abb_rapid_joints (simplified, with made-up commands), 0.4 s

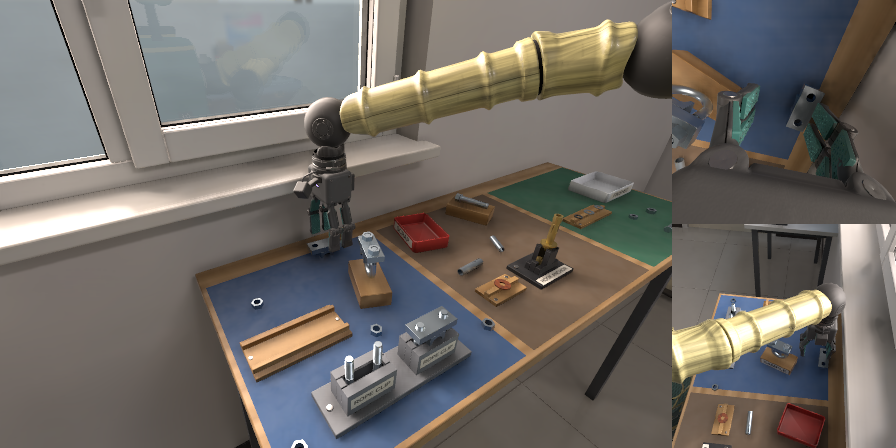R joints 116 18 60 84 -62 -73 -44, 822 15 73, -1 0 -100, 99 17 -1, 70. Torso joints 478. Camera 238 228 465, 80 -31 -51, -36 -93 -1
MoveAbsJ [115.8,17.6,59.8,83.8,-61.6,-73.0,-44.3], v10, fine, tool0;
g_MoveTo 69.9;
Set_torso [477.6];

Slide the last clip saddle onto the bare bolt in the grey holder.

MoveAbsJ [114.0,16.8,58.6,82.3,-62.1,-71.4,-45.2], v80, fine, tool0;
g_MoveTo 85.9;
